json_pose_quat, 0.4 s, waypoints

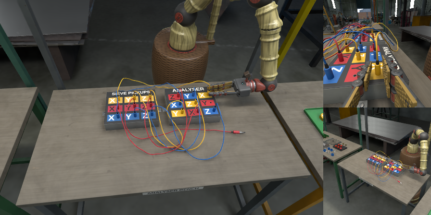R 430 91 78, -7 -98 -18, -100 7 0, 24. Base. Camera 1162 -269 809, -66 10 -75, 11 99 3
{"arm": {"position": [0.430, 0.091, 0.078], "rotation": [0.469, 0.524, -0.560, 0.437], "gripper": 0.024}, "base": [0.000, 0.000, 0.000]}

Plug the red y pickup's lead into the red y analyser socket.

{"arm": {"position": [0.443, 0.142, 0.112], "rotation": [0.393, 0.569, -0.630, 0.351]}}
